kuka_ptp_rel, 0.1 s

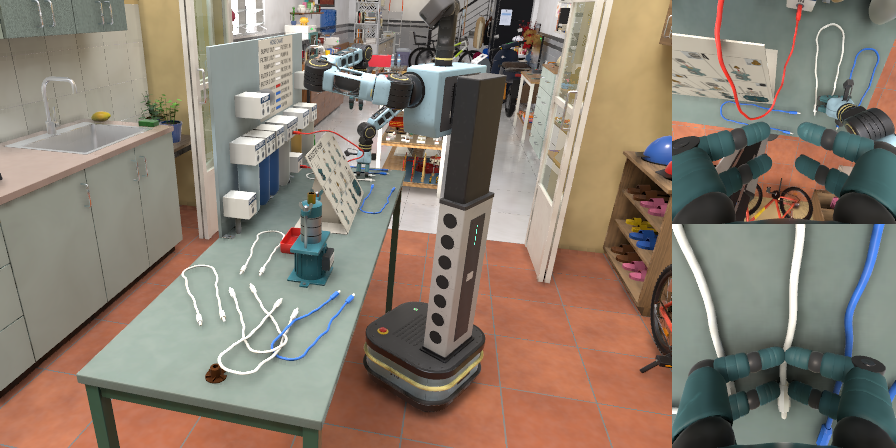R joints 81 17 -124 79 86 -50 118, 469 -82 -7, 3 2 -100, 62 -78 0, 0, tips 19 -6 108, 19 8 107, -19 11 106, -19 -11 106. L joints 98 35 -81 116 100 -101 -148, 383 83 334, 4 3 -100, 63 -78 0, 22, tips 19 19 109, 19 -20 109, -19 -19 109, -19 19 109. Torso joints 792. Base. Camera -953 1618 722, 62 -67 -40, -72 -69 3

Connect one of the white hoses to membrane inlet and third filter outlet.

R: PTP_REL {A1 1.51, A2 1.11, A3 0.82, A4 1.45, A5 0.69, A6 -1.36, A7 -0.43}
L: PTP_REL {A1 -0.23, A2 -0.61, A3 -0.29, A4 -0.41, A5 -0.41, A6 0.27, A7 0.12}
